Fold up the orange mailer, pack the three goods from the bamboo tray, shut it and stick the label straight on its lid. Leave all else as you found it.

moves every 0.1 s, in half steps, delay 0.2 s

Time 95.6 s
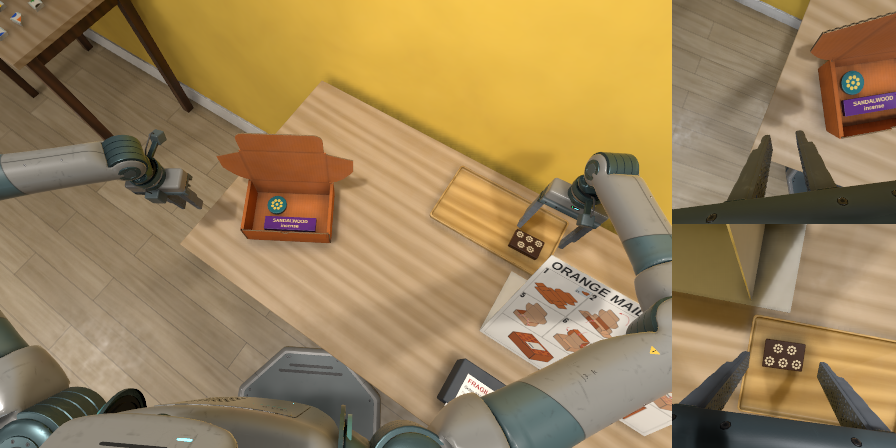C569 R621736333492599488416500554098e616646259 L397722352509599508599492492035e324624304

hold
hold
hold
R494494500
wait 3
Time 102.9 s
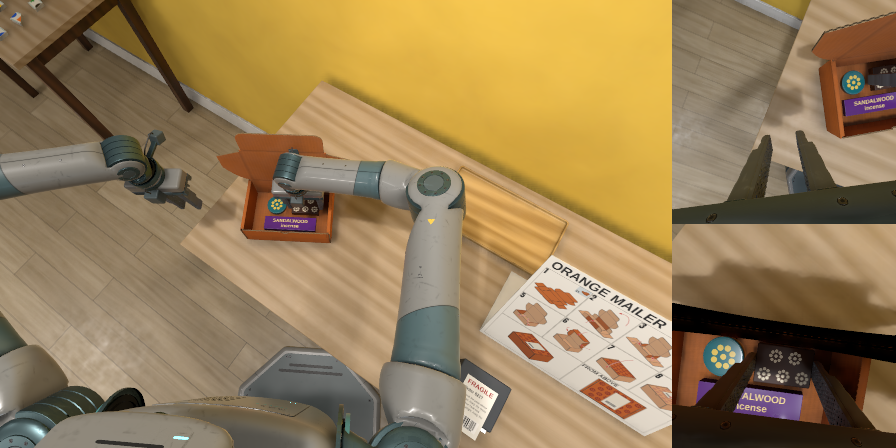C569 R467756366501599514600500493079e540661323 L396722352509599508599491492035e324623304

R502498498
R502492498
R502454498
R502410498
R504366498
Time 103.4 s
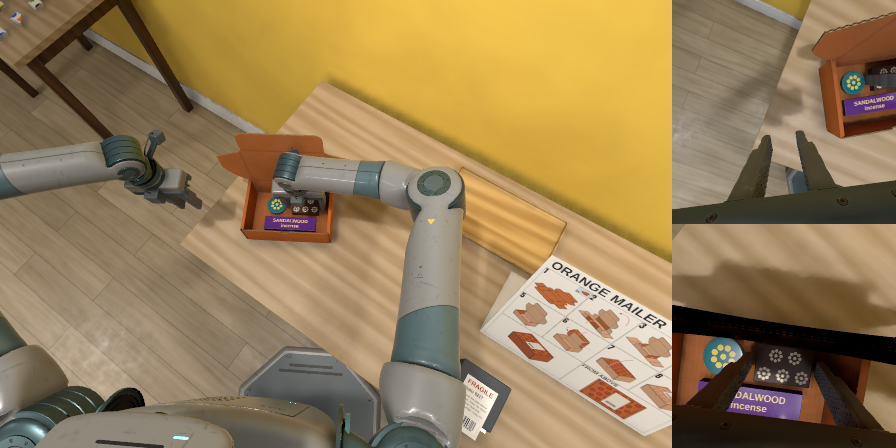C569 R467753366501599514600500493090e540660323 L396722352509599508599491492035e324624304

R512346493500498500493e528412500 L502494500500504500500
R537348479500478504500e565408487 L507484510506528496500
R566362463501454508493 L510472521511556491500
R597382447501434510493 L514464529517578487500
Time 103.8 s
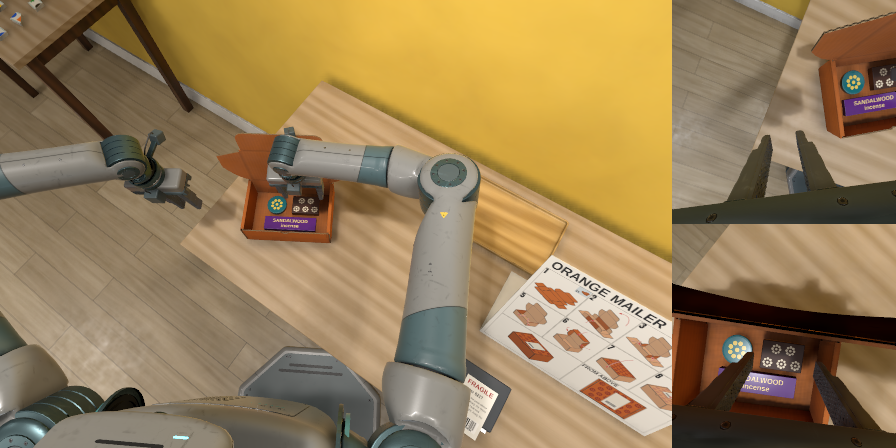C569 R469732365500599514600500496083e545647323 L397722353510599508599491489035e324623304

R614398438501422512493 L516458531519588487500
R620412443503414514493 L516458533519590487500
R617426458505408514493 L514458533519590487500e489516493
R599442481511406515493 L514460531519590487500e496512498
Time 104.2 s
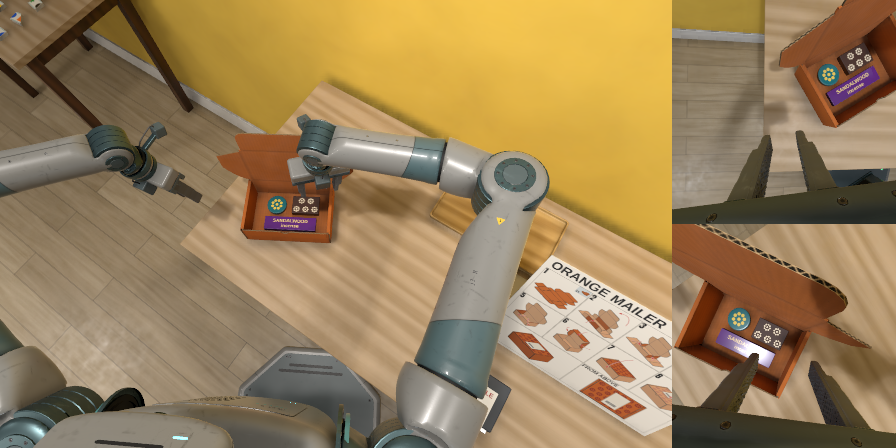C569 R485714357489598513594506535069e569638312 L399716358522597510583487445035e320626301

R580458502515404517493 L514458531521592484500
R567470517519404519493e570522443 L514460531521592484500
R562476528521402521493e555528452 L514460531521592484500
R559480534523402520493e536532469 L514464533519590487500
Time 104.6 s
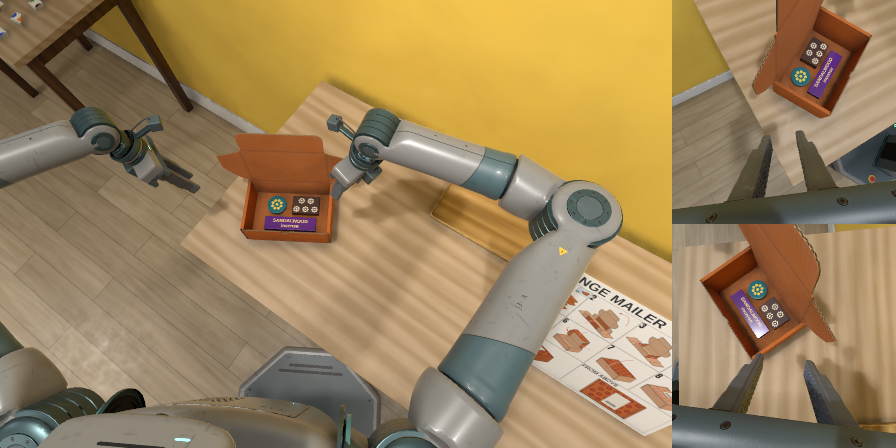C569 R499706356473596510562509578055e587639300 L401709363534594506544490411035e319628300

R551482545523406518493e515530487 L515468539519584487500
R538486578517430515493 L521472573513560491500
R522488607511458509493 L525480600
R508494592506482504493 L522488587504514498500
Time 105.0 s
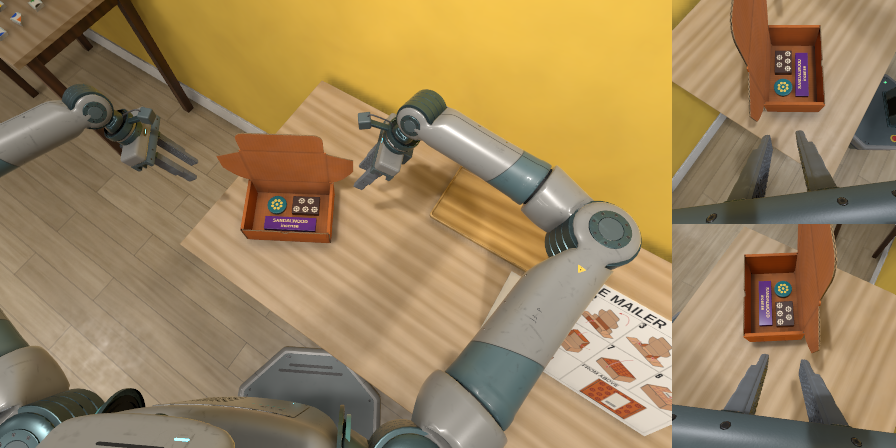C569 R508703366458591503512502599037e591643296 L404704373542591497497498400035e323631305

R502496556 L512494553
L503496516
hold
hold
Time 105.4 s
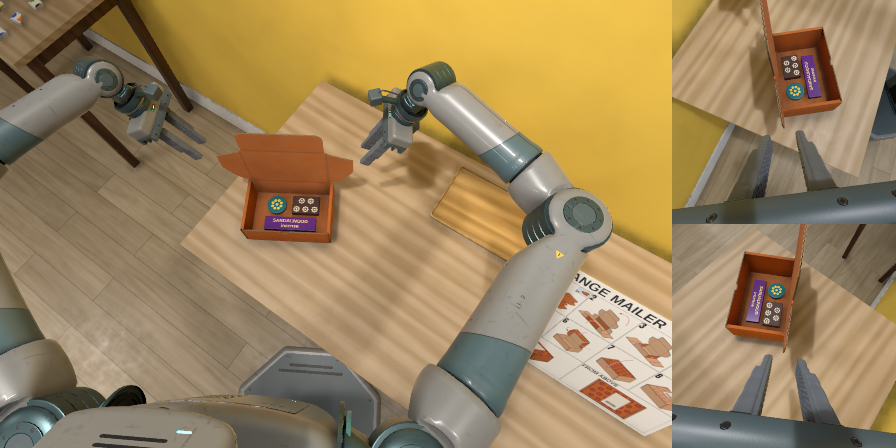C569 R509703376457590502507501600034e585645302 L406703382542590495493498400035e332633313

hold
R490526503 L514526499500500500497e515508513
R478552502500500500497 L526550498e521518519
R468572500 L536570495e526528522
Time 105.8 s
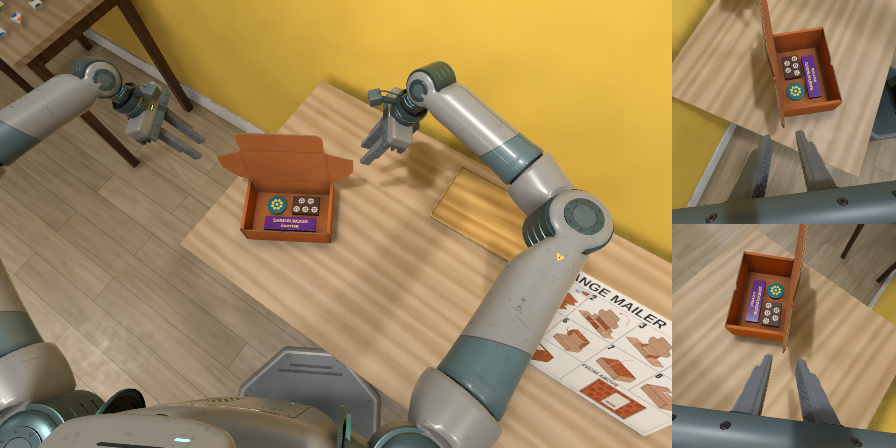C569 R509703375458591503507500600034e584645302 L406703382542590496493499400032e332633313

R466576498 L538576495502498502500
R466576498 L538576493
R466572498 L536572493
R476552498 L526552494500500500497
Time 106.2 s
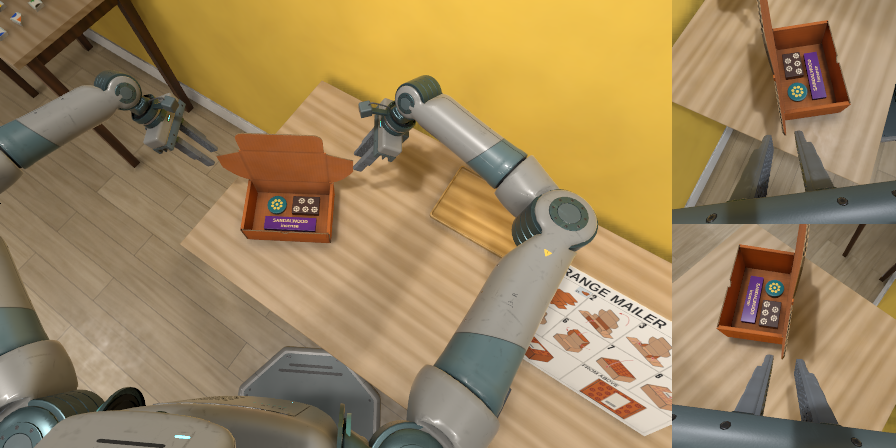C569 R503715376458591502507501600031e582651304 L412715382542591497493499400032e335637315

R486528499500500500469 L516528497500500500468
hold
hold
hold
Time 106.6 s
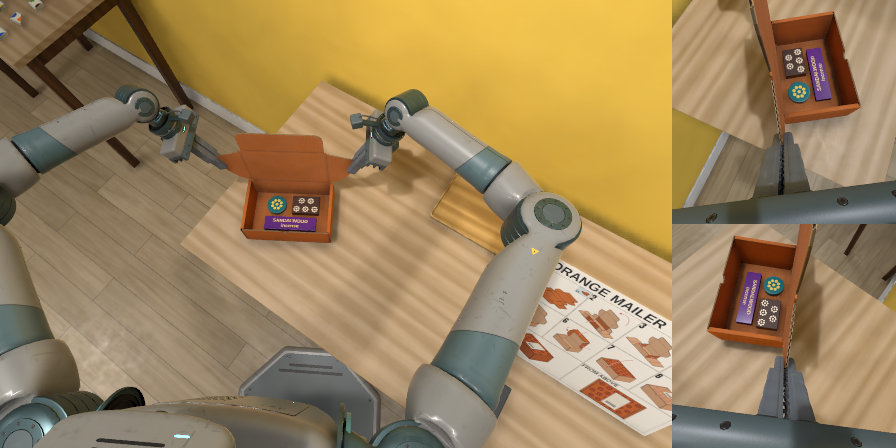C569 R500722376458591502507501600002e579654305 L415722381542591497494499400002e337641317

R498500498500506500500 L502500496500496500500
R497500488500528500500e517490489 L503500488500472500500e483486487
R494500478502554498500 L502500476502446500500e466470474
R492500467502572498500 L506500466502428500500
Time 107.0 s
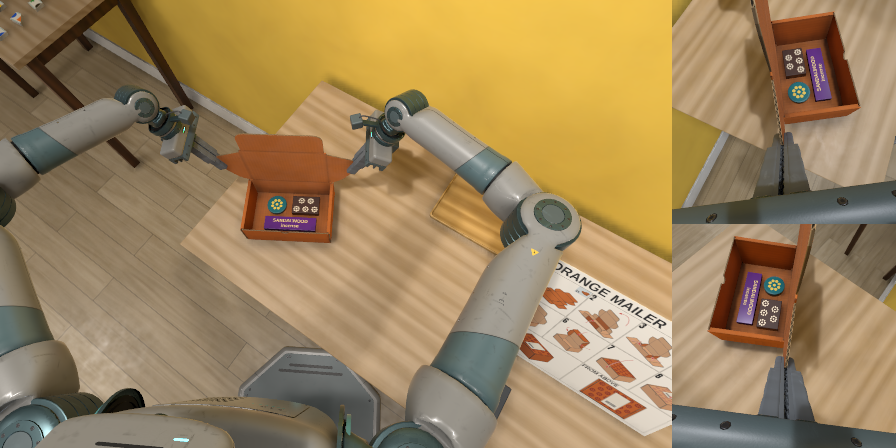C569 R500722375458591505514501599002e580654305 L415722381542591500501499400002e336640316

R487500461502578498500 L509498459502422500500
R483500463500578498500 L511498459500422500500
R481500465498576498500 L515500463500424500500
R480500467498574500500 L517500463498426502500e502484500
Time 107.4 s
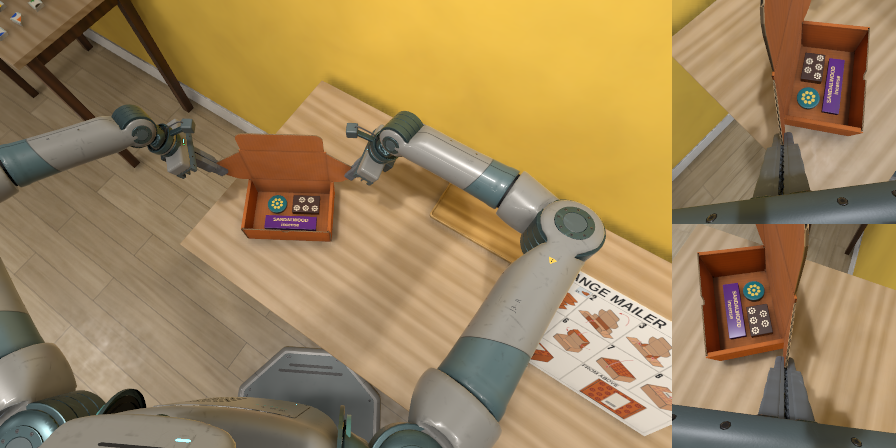C569 R499722370463590521549500587002e587651300 L416722376539591516538500407002e329633311

R476500468498574500500 L522500464498426502500e502518506
R474500470498576498500 L524500466498424502500e511548515
R468500472498580498500 L528500468500420500500e528554526
R464500474498584500500 L532500472500416500500e547542539
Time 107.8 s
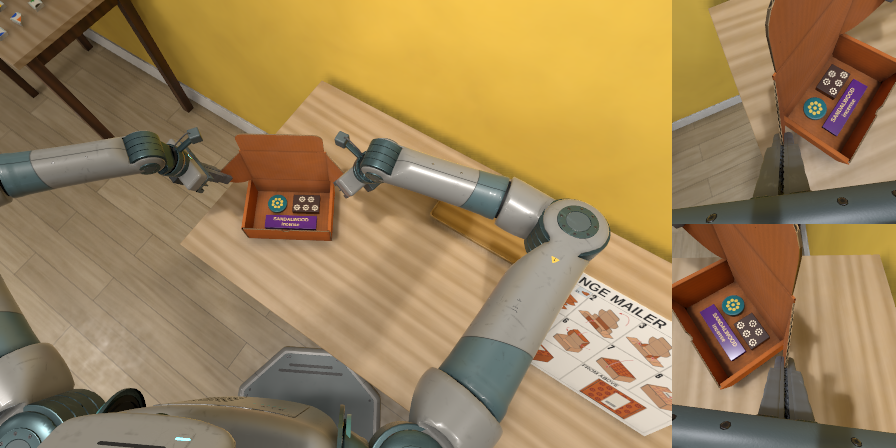C569 R495722365475590534580500560002e585650301 L419722370529591530572500430002e329634311

R462500479498586500500 L538500475500414500500
R459500485498588500500 L541500481498412500500
R459500491498588500500 L543500485498412500500
R459502493502582500500e390518558 L539502487502418500500
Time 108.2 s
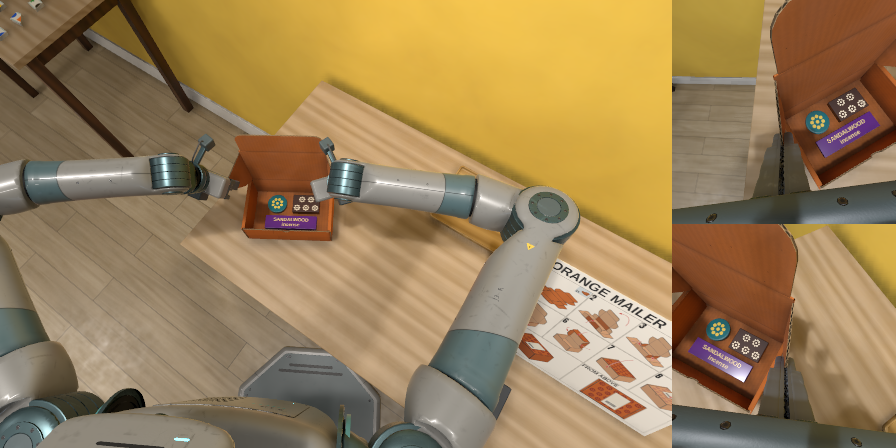C569 R488722362493590542599500517002e574652309 L425722366512591540595500470003e337639317

R473510488516558499500e422522538 L527510484516442499500
R486520479530534498500e457532517 L513518479530468498500
R496526474538514497500e480542503 L502524474538488497500
R500528472542506497500e486548499 L498528472542494499500e514552505
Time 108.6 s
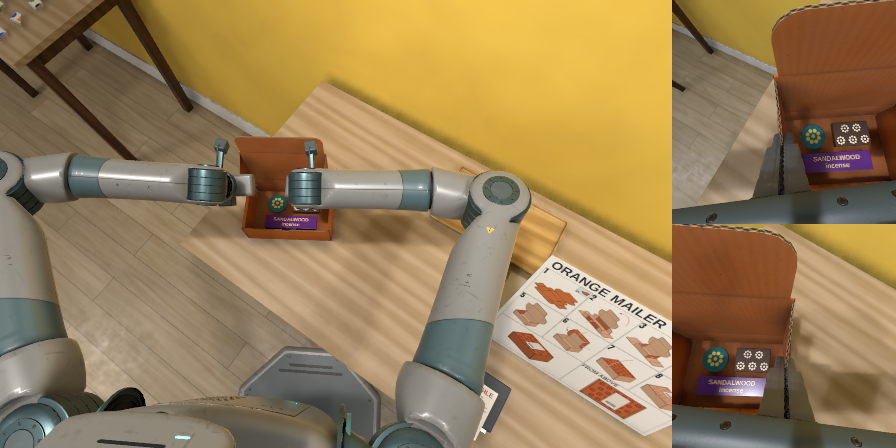C569 R483723361508587549598501482002e561655316 L430723364498587549600499506003e350643324

R502530474544504497500e484554497 L496530474544496499500e517560507
R502532478544502497500 L496532476544498499500
R503534480546502495500 L496534478544498499500
R503532482542498495512 L497532480542498499500
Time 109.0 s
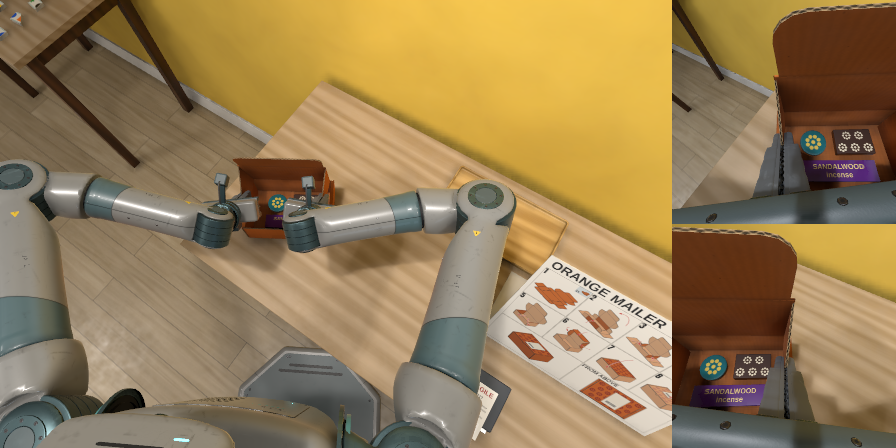C569 R482728357510572568598505481002e559664316 L431728360499572569600495506003e352652325

R507522485529488490500e494530494 L497522486530498498500
R507504485511476485500e514486497
R506464473481478489500e528436502
R503428454458486495500e536408503
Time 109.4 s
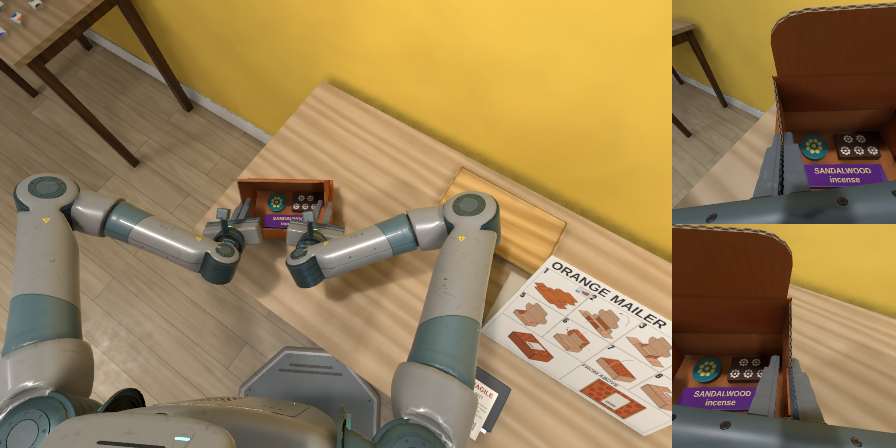C569 R483732355508558581599504487014e558670315 L430732358499558581600493506002e354663325

R497402436438494502500e536396501 L500500496
R495392426430498503500e532396500
R504394438434480503503 L498500496500504502500
R520400465446452502505 L496500496500510506500
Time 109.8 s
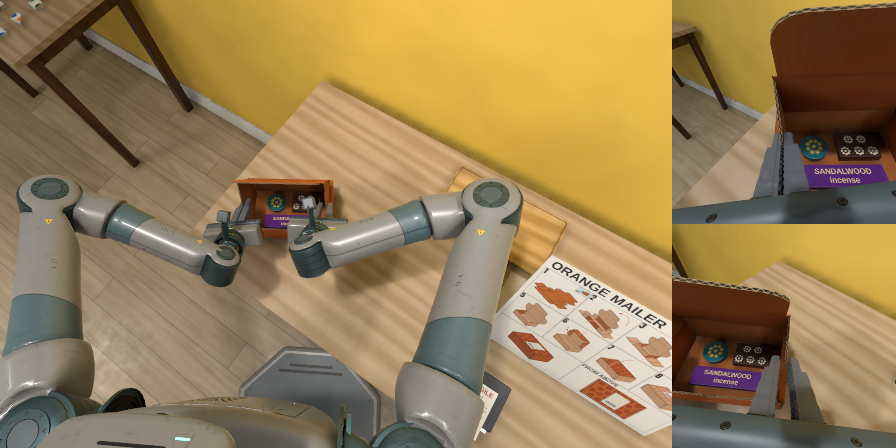C569 R484720347505578563600500493014e563655315 L430732358499558582600493506002e354663324

R535410489458428503500 L494500496501518510500
R542416505466416506500e617424420 L492500499501520512500
R539422515472412506500e597438427 L494500498499518510500
R528428526480408505500 L496500498498512506500
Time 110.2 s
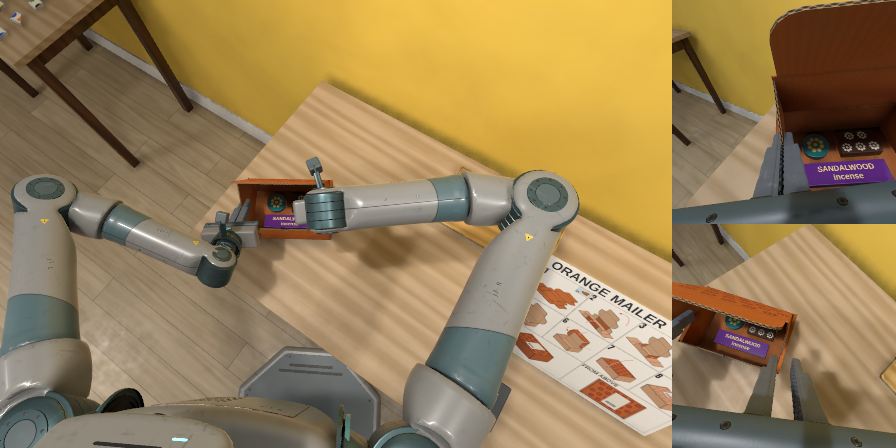C569 R489703344487593535595502530019e579640307 L429732358503557582600499497002e352661324

R513434541490404503500
R498442556500402500500
R484452563508400497500 L500500498500502500500
R472460564512400497500
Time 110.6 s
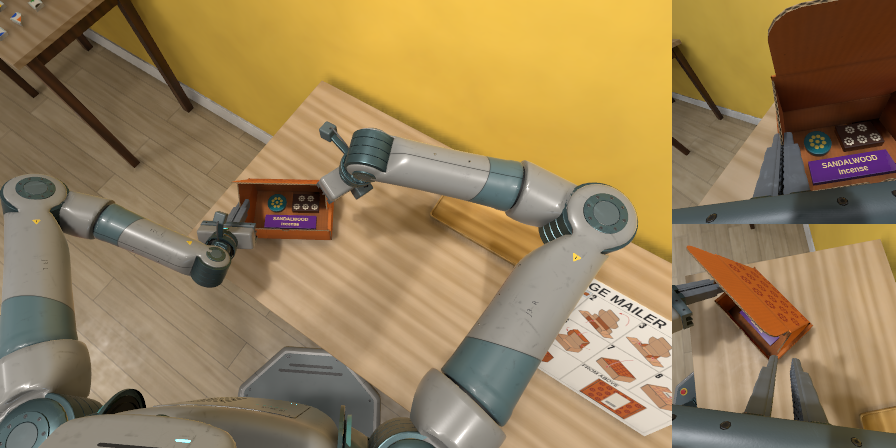C569 R491694349473594519572507569019e586635300 L428732358505558582600501493002e350660323

R452468560512408497500
R417480550508422497500e408502565
R386498536506440500500e393504570
R371520515504456500500e388508566
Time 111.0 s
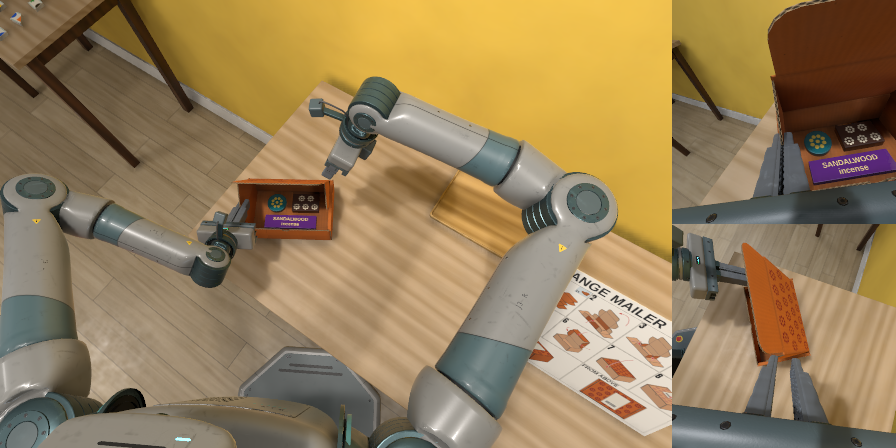C569 R485689359467594508528502596019e577635307 L428732358505557582600501493002e350660323

R386530498504472500500 Le502494502
R427524493
R468512494502494500500
hold
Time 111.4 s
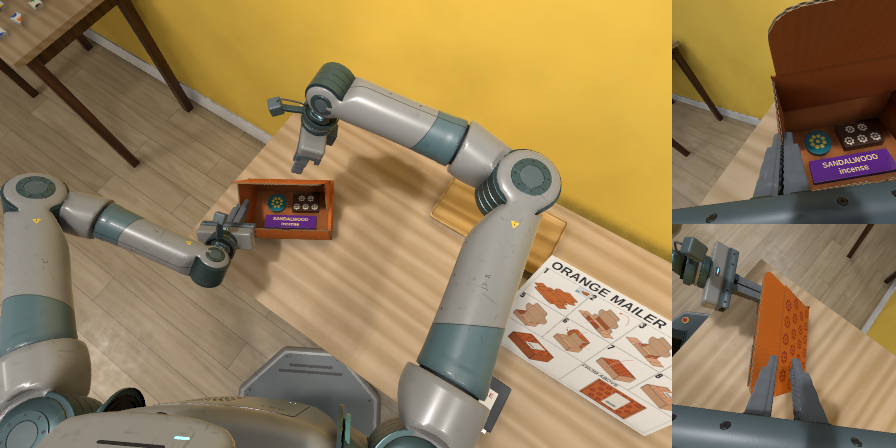C569 R466692361466594502508500600019e562636316 L428732358505557582600501492002e350659323

hold
hold
R499516486502498500500
R498534476502494500518
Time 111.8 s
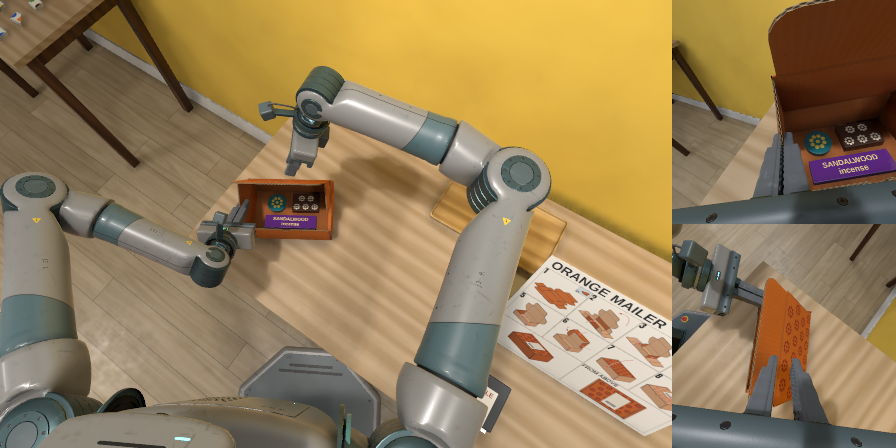C569 R465693361466594502507500600019e561636317 L428732358505557582600501493002e350659323

R498554474
R499562482502496500525
R501568484
R501570482498500500510
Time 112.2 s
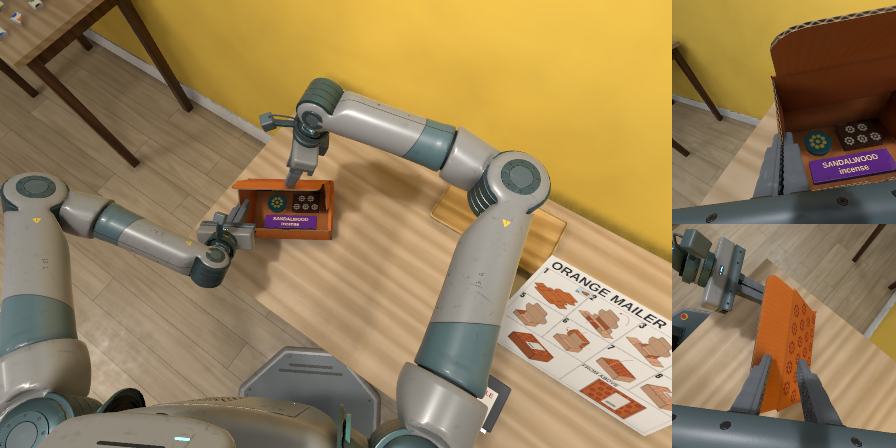C569 R465699358466594502504499600058e562640316 L429732358506557582600501492002e350659323

R502570494494500500500
R502568504484500501503
R503564518476500500500
R504562526468500500503
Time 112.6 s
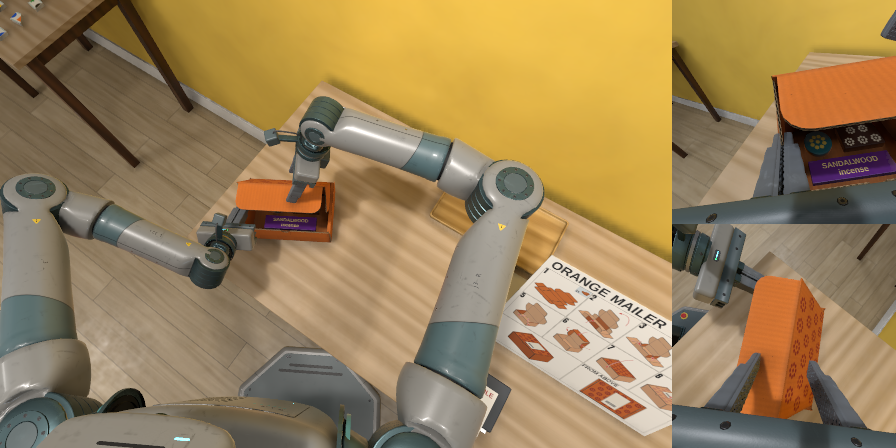C569 R464711358465594497504505600071e562647316 L429732358507557582600501492002e350660323

R504558530464500501500
R502550530462500501491
R501536520472500502500
hold
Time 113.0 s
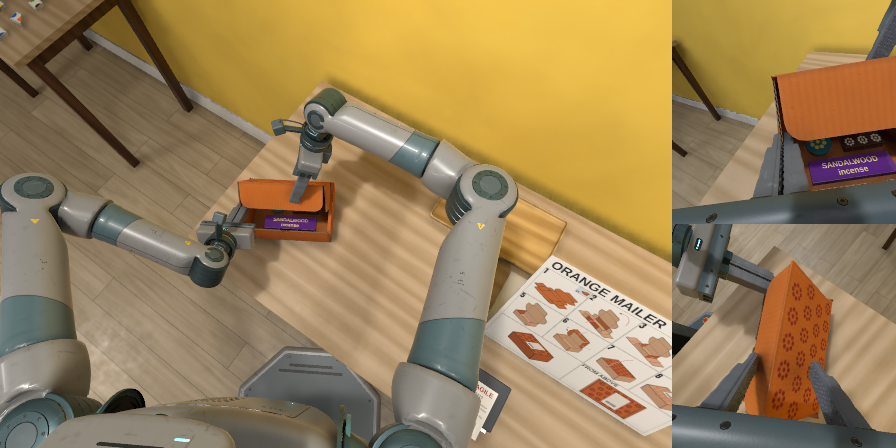C569 R465719362465591480504523597070e553654320 L429732358506558581600501492002e350659323

hold
L502498496500500500512
L504498500500496498500
L506498502498492498500
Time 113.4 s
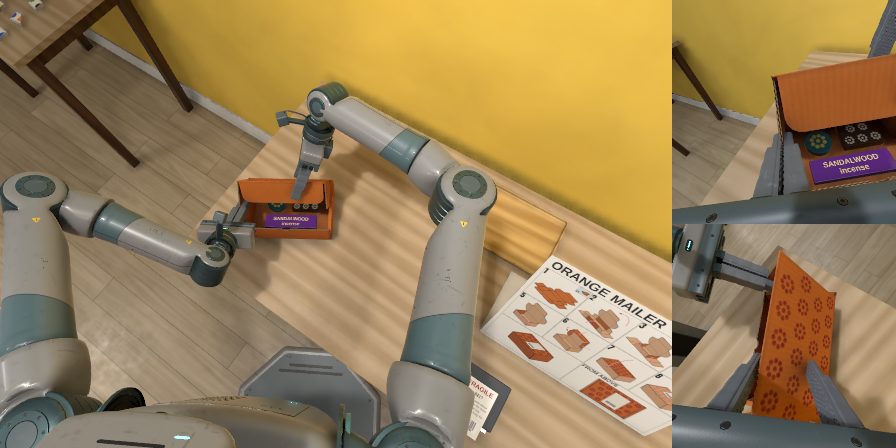C569 R465721363464589473504530595066e549657321 L428732358505558582600501493014e350659323

L505498488490492499500
L502498468480496499500
L501496452472498500500e492474501
R502500498504500500500 L496496448468500500500e486462499
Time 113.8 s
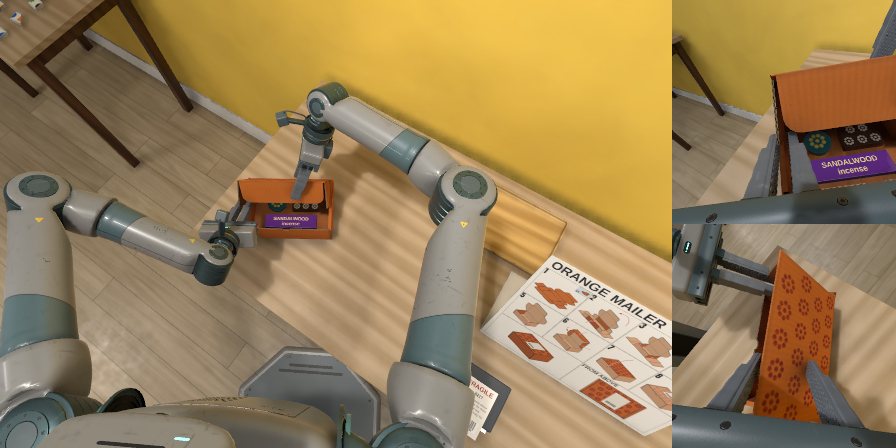C569 R465721363464589473504530595066e549657321 L429732357503561579600500496014e352659324

R501508492516500499500e520494495 L485492457468500502500
R501518482528500498500e541490487 L468488470470500502500
R500526476538500497500e559494478 L430476477466500502500
R500532470542500497500 L398468481460500501495
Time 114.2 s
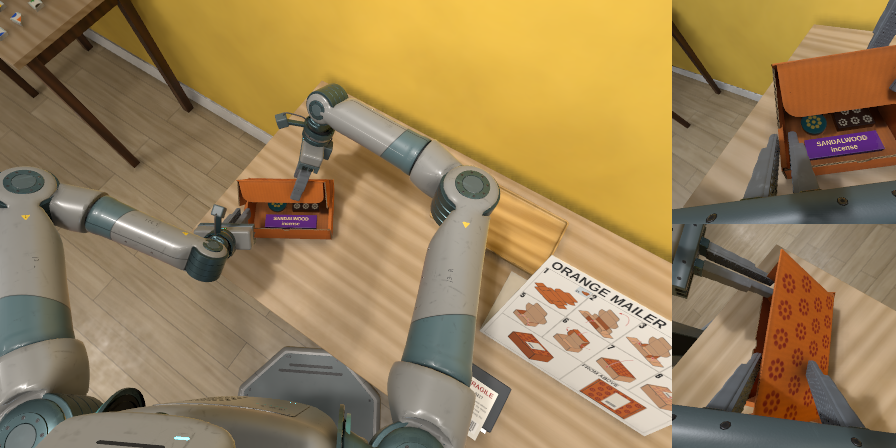C569 R465722363465591480504523597066e552655320 L427731350502574567600500496014e348652323

R500534472544500497500 L399468487458502499500
R500536472544500497500 L419476492460502495500
R500538474542500499500 L444484498461504493500
R502540478542500499500 L456486501463504493491
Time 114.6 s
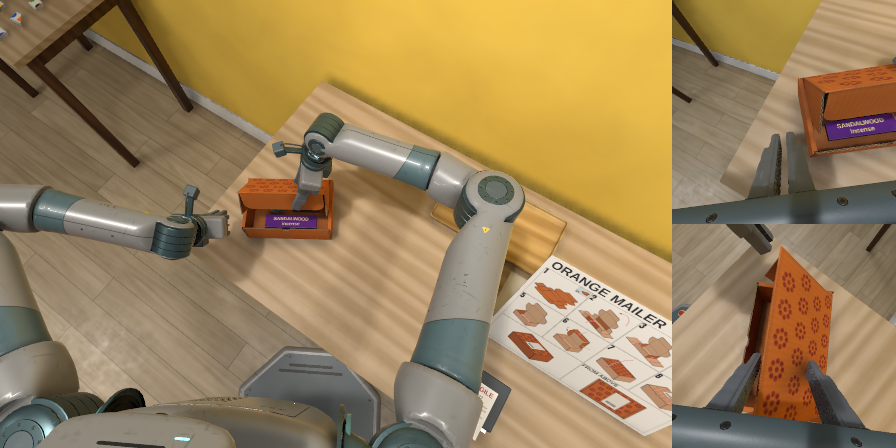C569 R464727359466594503505498600066e562655316 L412727348503587549600499495009e330640312

R503540480542498499500 L458486503463504493500
R503540482536498499500 L460486503467504492500e465468464
R503528482512500499500e508516493 L472490502475502494500
R501518480486500501510e492496505
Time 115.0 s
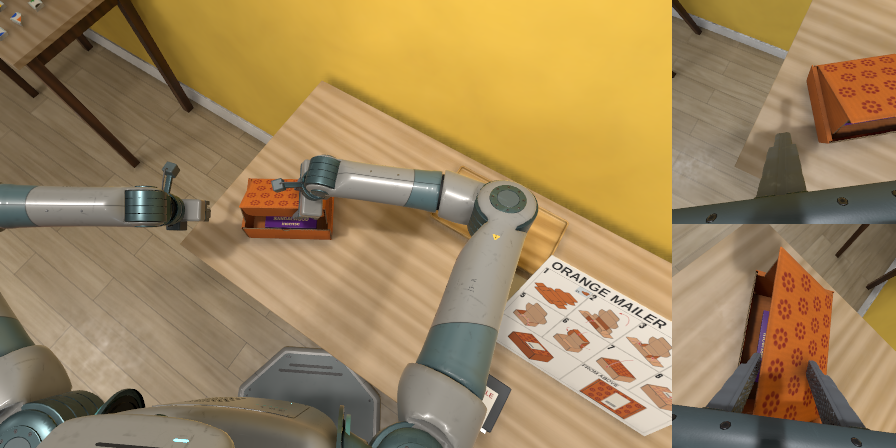C569 R464733356467591527504473596066e567659313 L404725348508595531600494494000e322635304

R500508478466500500500e485484511
R500504476460500501515
R500502476464500501500 L500498498
R500504478472500502508
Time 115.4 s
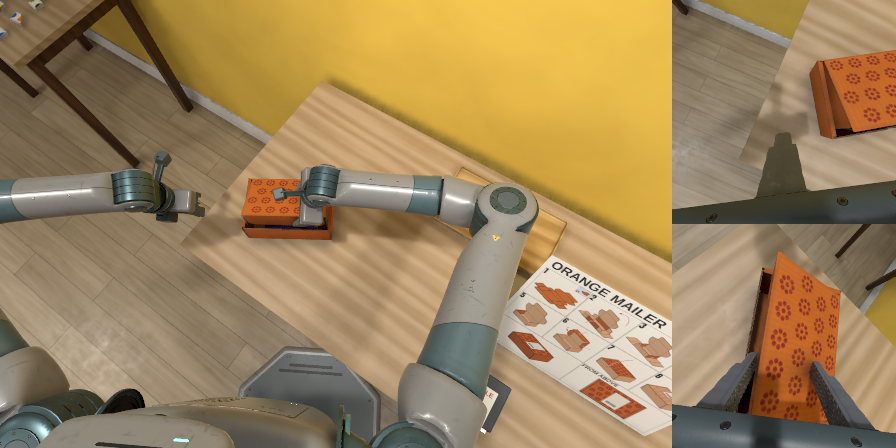C569 R464735353466593518504483598088e566658313 L402725348510596525599492494000e321633303

R501510480480500501500
R501518484486500501500
R501524488
R501526490492500501500
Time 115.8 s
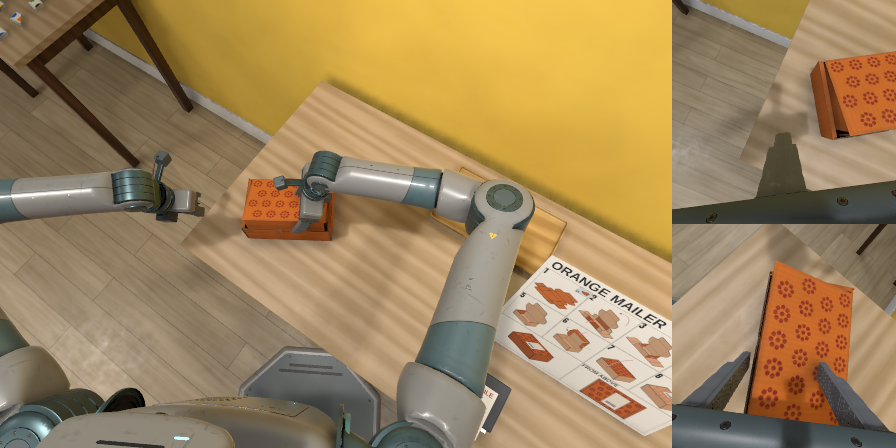C569 R464736351466594506504495600097e565659314 L402725348509596525599492494000e321633303

R501526492
R501522492494500500500
R502516494
R502506494 L506498498500500496510
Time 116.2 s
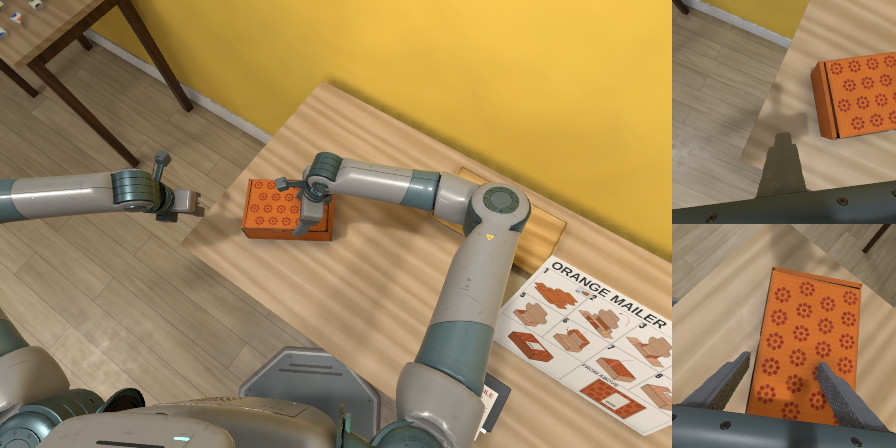C569 R464739350465594504504497600097e564661314 L402725348509596525599492494000e321633303

R502480494496500498500 L531494490496500470508
R504448494496502498493 L559490484492502442500
R519412491494512498500e518446499 L579484478490502418500
R541392483494526500476 L585476478490502411510
